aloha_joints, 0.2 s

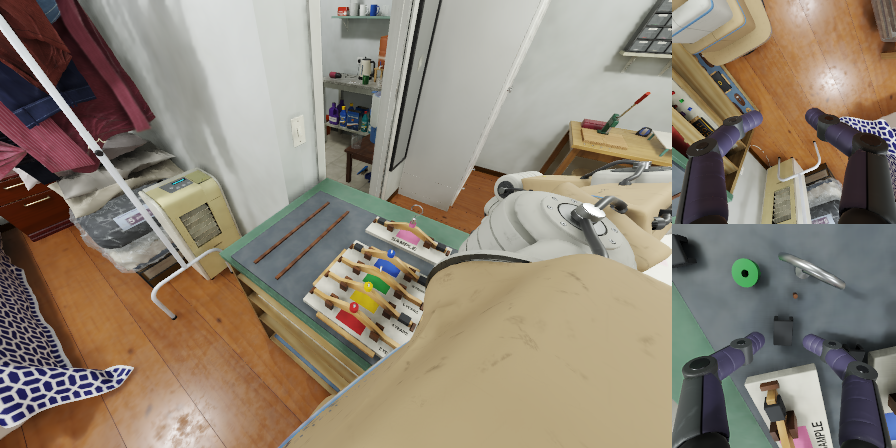R joints 100 116 -128 80 -61 1 -23, 41 -678 51, 0 0 -100, 21 98 0, 37, tips 0 -27 146, 0 26 147. L joints 110 33 -110 108 -77 14 50, 374 249 228, -1 0 -100, 39 92 0, 41, tips 0 29 146, 0 -29 146. Torso joints 636. Base. Head -48 43. Camera 69 -64 650, 49 -55 -68, -75 -67 0
[1.927, 0.584, -1.912, 1.887, -1.349, 0.238, 0.872, 0.33, 0.000, 0.029, 0.146, 0.000, -0.029, 0.146, 1.742, 2.030, -2.226, 1.388, -1.061, 0.011, -0.403, 0.29, 0.000, -0.027, 0.146, 0.000, 0.026, 0.147, 0.636, 0.000, 0.000, 0.000, -0.842, 0.749]

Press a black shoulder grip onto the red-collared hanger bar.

[1.923, 0.585, -1.914, 1.887, -1.346, 0.233, 0.872, 0.33, 0.000, 0.029, 0.146, 0.000, -0.029, 0.146, 1.804, 2.013, -2.336, 1.347, -1.004, 0.016, -0.413, 0.29, 0.000, -0.027, 0.146, 0.000, 0.026, 0.147, 0.637, 0.000, 0.000, 0.000, -0.841, 0.749]
